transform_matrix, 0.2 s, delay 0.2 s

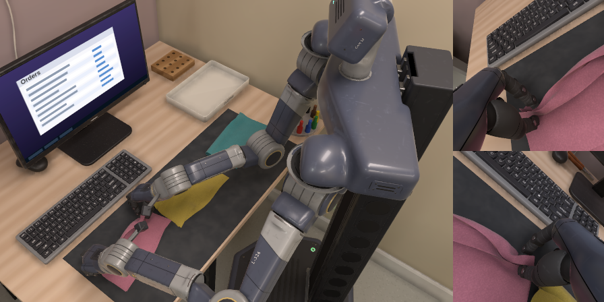R 520 90 738, -1 6 -100, 95 -32 -3, 23, tips 15 39 125, 24 56 126, 6 97 125, -10 40 66, -21 39 60. L 567 281 738, -3 -5 -100, -95 31 2, 26, tips 15 -37 125, 25 -55 127, 6 -101 125, -10 -40 66, -21 -39 59. Base. Camera 187 761 1843, 9 -66 -74, -98 -18 4
right matrix: 0.318 0.948 -0.010 0.520 0.947 -0.317 0.061 0.090 0.055 -0.029 -0.998 0.738; gripper: 0.023; thumb: 0.015 0.039 0.125; index: 0.024 0.056 0.126; middle: 0.006 0.097 0.125; ring: -0.010 0.040 0.066; little: -0.021 0.039 0.060
left matrix: -0.309 -0.951 -0.032 0.567 -0.950 0.310 -0.046 0.281 0.054 0.016 -0.998 0.738; gripper: 0.026; thumb: 0.015 -0.037 0.125; index: 0.025 -0.055 0.127; middle: 0.006 -0.101 0.125; ring: -0.010 -0.040 0.066; little: -0.021 -0.039 0.059
base: 0.000 0.000 0.000

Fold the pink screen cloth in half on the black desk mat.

right matrix: 0.320 0.947 -0.016 0.520 0.946 -0.318 0.058 0.089 0.050 -0.034 -0.998 0.734; gripper: 0.000; thumb: 0.019 0.070 0.110; index: 0.020 0.040 0.119; middle: 0.006 0.080 0.124; ring: -0.010 0.040 0.062; little: -0.021 0.039 0.056
left matrix: -0.311 -0.950 -0.037 0.566 -0.949 0.312 -0.044 0.282 0.053 0.021 -0.998 0.732; gripper: 0.000; thumb: 0.019 -0.064 0.111; index: 0.019 -0.036 0.119; middle: 0.006 -0.083 0.125; ring: -0.010 -0.040 0.063; little: -0.021 -0.039 0.056
base: 0.000 0.000 -0.001
